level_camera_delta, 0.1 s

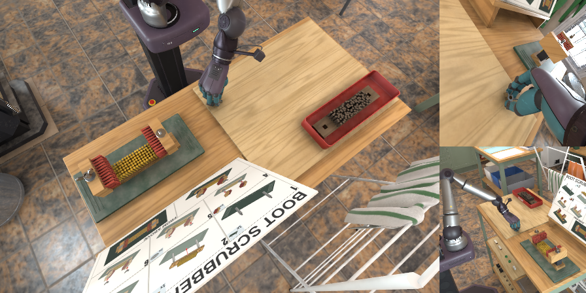R -3 635 384, 0 100 0, -46 0 -89, 11, tips 15 32 125, 24 59 126, 7 59 126, -10 40 66, -21 40 59. Base. Camera 660, 1 95 32, 100 -1 0

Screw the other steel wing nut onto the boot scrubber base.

R500500500500500500489t500507497i500497499m499496497r500500500l500500500 B500500500
